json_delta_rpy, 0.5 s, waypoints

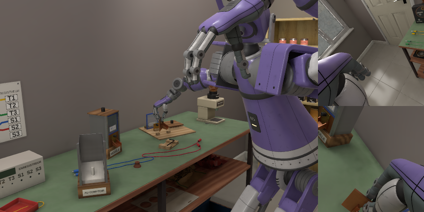R 141 -705 124, 2 -1 -100, 89 -46 3, 0, tips 16 39 124, 21 52 126, 5 51 124, -12 50 121. L 424 397 529, 0 0 -100, -100 0 0, 96, tips 15 12 123, 21 -106 124, 4 -106 125, -13 -107 122. Base. Camera 723 911 611, -33 -92 -23, -94 34 -2

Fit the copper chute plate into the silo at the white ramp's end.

{"right": {"position": {"x": 126.3, "y": 136.4, "z": 76.4}, "rotation": {"roll": 1.0, "pitch": -1.6, "yaw": -18.3}, "thumb": {"thumb_x": 2.6, "thumb_y": 27.7, "thumb_z": -12.9}, "index": {"index_x": -1.7, "index_y": -19.5, "index_z": -9.2}, "middle": {"middle_x": -0.4, "middle_y": -5.1, "middle_z": -2.8}, "ring": {"ring_x": 0.5, "ring_y": -2.5, "ring_z": -1.7}}, "left": {"position": {"x": 0.2, "y": 0.2, "z": -0.2}}, "base": {"forward": 0.0, "left": -0.1, "turn_left": 0.0}}
